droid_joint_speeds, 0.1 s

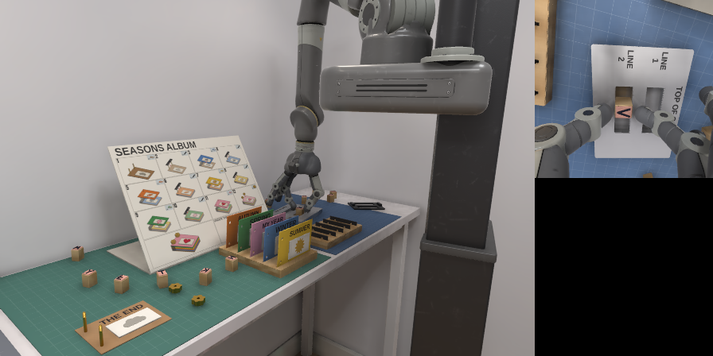R joints 43 57 1 123 -24 -3 -15, 360 -257 848, 5 0 -100, 100 -3 5, 26, tips 0 -26 175, 30 96 176, 0 24 178, -30 96 176. Torso joints 957. Base. Camera -97 837 1176, 46 -87 -20, -88 -47 1

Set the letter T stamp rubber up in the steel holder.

[0.01, -0.38, 0.07, 0.25, 0.11, 0.15, 0.11, 0.81, 0.000, 0.000, 0.000, 0.000, 0.044, -0.031, 0.000, 0.000, 0.000, 0.000, 0.044, -0.031, -0.001, 0.000, 0.000, 0.00]
